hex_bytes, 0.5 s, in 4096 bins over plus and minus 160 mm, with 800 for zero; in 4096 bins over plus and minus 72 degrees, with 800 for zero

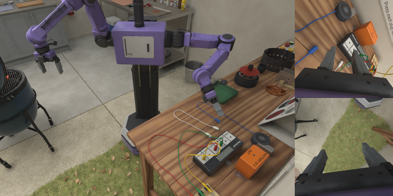R -566 547 892, 0 100 0, 99 0 -12, 94. L 352 677 654, 43 67 -60, -27 -54 -80, 44. Base. Camera 1644, -2 65 76, 100 3 0

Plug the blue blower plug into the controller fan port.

8008008008008008000007C45EA7FE80F850B7872E800800800
